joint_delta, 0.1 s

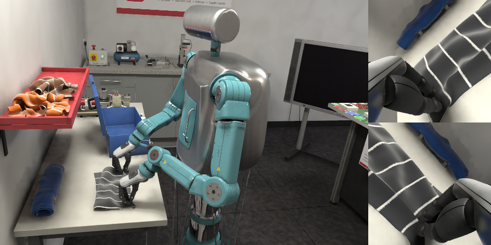R joints 13 29 -52 113 -5 -70 53, 378 -115 18, 3 0 -100, 99 11 3, 0, tips 15 36 125, 22 50 125, 4 50 126. L joints 8 26 -52 115 -12 -76 59, 357 113 20, 4 0 -100, -100 -1 -4, 0, tips 15 -40 126, 22 -49 125, 4 -48 126. Torso joints 440. Base. Camera 405 1156 768, -21 -90 -37, -98 20 6

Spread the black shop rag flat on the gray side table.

R502504511533500472500500t503524491i497484493m501492496 L513502508527515476482500t501491497i499507498m500503499
